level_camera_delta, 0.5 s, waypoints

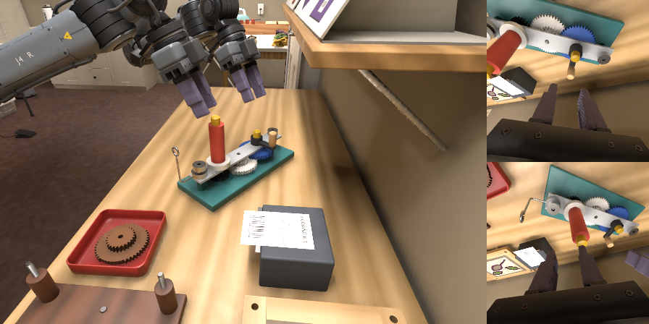R -77 194 504, 42 90 -9, 21 0 98, 36. L 25 212 630, 38 87 -33, 64 0 76, 36. Base. Camera 409, 0 54 84, 100 0 0

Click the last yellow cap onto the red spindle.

R414485399498515496500 L499500500 B500500500
